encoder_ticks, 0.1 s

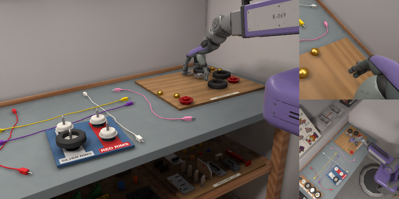R joints 16 78 48 20 -45 -32, 658 -108 85, 0 1 -100, 99 13 0, 93, tips 15 -7 122, 24 100 120, 6 102 123, -8 31 78, -18 32 70. Torso joints 714. Base. Camera -196 693 447, 77 -52 -37, -57 -82 -3
2225,2937,48,2272,1536,1678,93,15,-7,122,24,100,120,6,102,123,-8,31,78,-18,32,70,714,0,0,2048

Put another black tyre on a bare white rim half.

2287,2936,60,2294,1526,1634,93,16,-7,122,24,100,120,6,101,123,-8,31,77,-18,32,70,714,0,0,2048
